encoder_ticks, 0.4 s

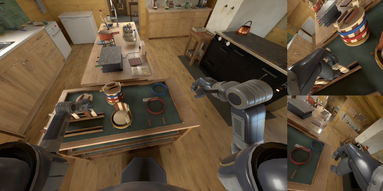R joints 66 47 -50 132 41 -100 23, 431 -269 388, 21 0 -98, 98 -1 21, 23, tips 15 28 124, 24 66 125, 7 66 125, -10 40 66, -22 39 59. L joints 88 39 -83 90 34 -58 7, 480 409 131, -1 0 -100, -99 -17 1, 23, tips 15 -28 125, 24 -66 126, 7 -66 125, -10 -40 66, -21 -39 60. Torso joints 757. Base. Head 0 52. Camera 108 1 772, 62 0 -78, 0 -100 0
2803,2577,1474,3546,2513,913,2306,23,15,28,124,24,66,125,7,66,125,-10,40,66,-22,39,59,3048,2489,1108,3067,2440,1392,2125,23,15,-28,125,24,-66,126,7,-66,125,-10,-40,66,-21,-39,60,757,0,0,2048,2049,2635

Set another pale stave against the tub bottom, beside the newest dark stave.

2803,2577,1474,3546,2513,914,2306,23,15,28,124,24,66,125,7,66,125,-10,41,65,-22,39,59,3051,2487,1106,3070,2439,1390,2124,13,15,-34,125,24,-59,126,7,-61,125,-10,-40,66,-21,-39,60,757,0,0,2048,2050,2635
